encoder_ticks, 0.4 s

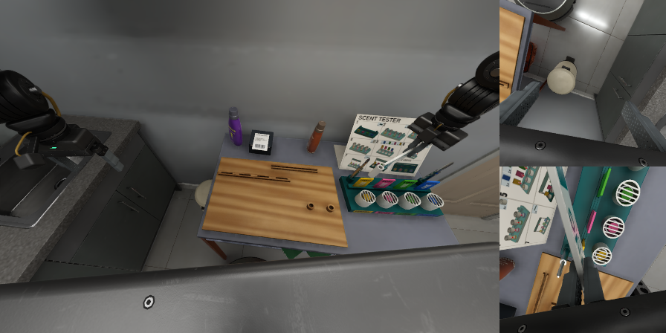R joints 123 69 -128 91 -83 11 -4, 447 -579 275, 0 0 -100, -92 -39 -1, 5. L joints 135 56 -130 125 -76 19 150, 414 395 338, 0 0 -100, 4 100 0, 110. Torso joints 887. Base. Camera 122 -6 712, 57 -4 -82, -8 -100 0
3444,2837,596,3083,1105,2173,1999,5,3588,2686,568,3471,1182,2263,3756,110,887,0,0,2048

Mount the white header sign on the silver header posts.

3383,2861,601,2920,1127,2167,2150,0,3588,2687,568,3471,1182,2262,3756,110,887,0,0,2048
